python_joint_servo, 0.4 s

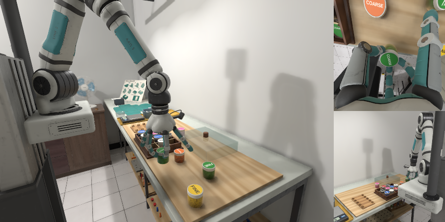R joints 40 20 128 0 32 96, 371 -259 970, 0 0 -100, -72 -69 0, 41, tips 0 -29 146, 100 -32 140, 17 23 146, -16 22 147, -96 -31 142. Torso joints 760. Base. Camera 138 -745 1264, 45 85 -25, 88 -48 -4
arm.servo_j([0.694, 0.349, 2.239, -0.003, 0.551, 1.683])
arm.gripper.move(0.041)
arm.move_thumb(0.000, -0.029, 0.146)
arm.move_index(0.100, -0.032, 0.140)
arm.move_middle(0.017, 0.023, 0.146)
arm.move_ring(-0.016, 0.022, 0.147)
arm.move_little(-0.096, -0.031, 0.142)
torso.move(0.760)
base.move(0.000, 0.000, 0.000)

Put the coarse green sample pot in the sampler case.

arm.servo_j([0.595, 0.254, 2.305, -0.002, 0.582, 1.781])
arm.gripper.move(0.026)
arm.move_thumb(0.000, -0.019, 0.142)
arm.move_index(0.097, -0.032, 0.141)
arm.move_middle(0.011, 0.016, 0.142)
arm.move_ring(-0.011, 0.015, 0.143)
arm.move_little(-0.090, -0.029, 0.144)
